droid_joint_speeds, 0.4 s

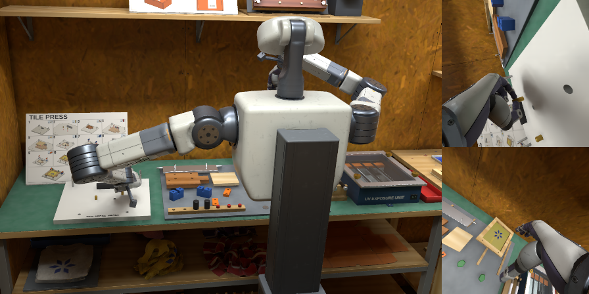R joints 91 33 -67 97 -119 94 -124, 612 -125 406, 0 0 -100, 100 0 0, 96, tips 15 -12 123, 21 106 124, 4 106 125, -13 107 122, -28 104 102. L joints 4 73 -37 98 -6 -14 11, 533 481 56, 60 52 -61, -61 79 7, 0, tips 18 -35 106, 19 -55 108, 7 -45 65, -10 -42 58, -22 -41 53. Torso joints 821. Base. Camera -1131 400 869, 92 -17 -36, -17 -99 4

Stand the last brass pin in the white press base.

[0.00, 0.00, 0.00, 0.00, 0.00, 0.00, 0.00, 0.00, 0.000, 0.000, 0.000, 0.000, 0.000, 0.000, 0.000, 0.000, 0.000, 0.000, 0.000, 0.000, 0.000, 0.000, 0.000, -0.49, -0.62, 0.83, -0.19, -0.80, 0.11, 0.17, 0.99, 0.003, -0.007, -0.004, 0.002, 0.006, -0.002, 0.000, -0.001, -0.006, -0.001, -0.002, -0.003, -0.001, -0.003, -0.002, 0.000, 0.000, 0.000, 0.000]
